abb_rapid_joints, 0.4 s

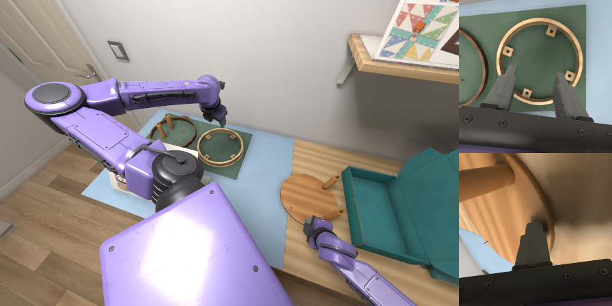R joints 76 32 69 116 -132 -60 -8, 435 16 877, 44 38 -81, -61 -54 -58, 0. L joints 65 129 110 135 -75 -80 -121, 313 530 1070, 26 26 -93, 43 -89 -14, 52. Torso joints 825. Base. Head 58 54. Camera 87 63 1532, 31 51 -80, 85 -52 0
T_ROB_R: MoveAbsJ [76.2,31.9,69.1,116.0,-132.3,-59.9,-7.5], vmax, fine, tool0;
T_ROB_R: g_MoveTo 0.0;
T_ROB_L: MoveAbsJ [65.4,128.9,110.4,134.7,-74.6,-79.8,-120.5], vmax, fine, tool0;
T_ROB_L: g_MoveTo 51.9;
Set_torso [824.9];
Set_base [0.0,0.0,0.0];
Set_head [58.3,53.6];

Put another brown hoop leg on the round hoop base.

T_ROB_R: MoveAbsJ [75.9,31.5,68.9,115.4,-132.2,-59.8,-7.6], vmax, fine, tool0;
T_ROB_R: g_MoveTo 0.2;
T_ROB_L: MoveAbsJ [66.2,139.3,102.2,125.5,-69.4,-77.8,-127.2], vmax, fine, tool0;
